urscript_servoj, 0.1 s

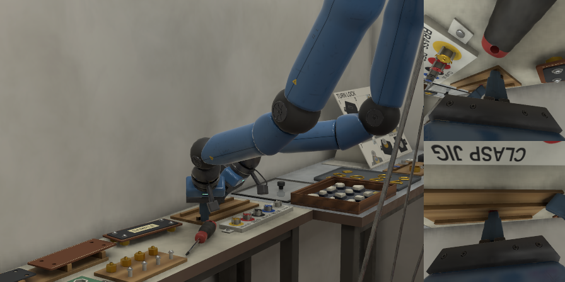R joints 3 4 77 3 -45 -4, 581 -232 26, 59 0 -80, -1 100 0, 0. L joints -28 25 47 27 -47 -50, 559 -123 26, 25 -51 -82, 90 44 0, 0. Torso joints 785. Base. Camera -159 1486 504, 39 -91 -16, -92 -40 -1
servoj([0.0489, 0.0730, 1.3438, 0.0448, -0.7845, -0.0755]) # right
rq_move(255) # right
servoj([-0.4874, 0.4444, 0.8261, 0.4731, -0.8213, -0.8799]) # left
rq_move(255) # left
set_torso([0.785])
set_base([0.000, 0.000, 0.0000])

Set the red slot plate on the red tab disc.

servoj([0.0982, 0.0907, 1.3198, 0.1977, -0.8134, -0.3446]) # right
rq_move(254) # right
servoj([-0.4898, 0.4659, 0.7648, 0.4867, -0.7925, -0.8979]) # left
set_torso([0.784])
set_base([0.000, 0.000, -0.0002])
